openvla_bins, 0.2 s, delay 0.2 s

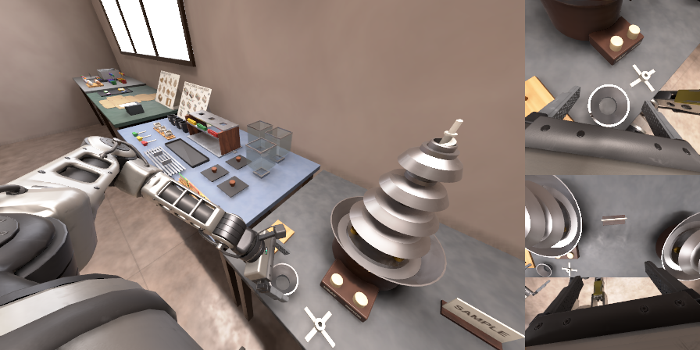R 445 138 168, 0 79 61, 85 32 -41, 110. L 58 262 472, 63 67 39, -15 60 -78, 110. Base. Head 31 38. Camera 574, 0 -79 -61

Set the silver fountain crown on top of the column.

128 128 128 128 128 128 255 129 136 134 128 128 128 255 128 128 128 128 128
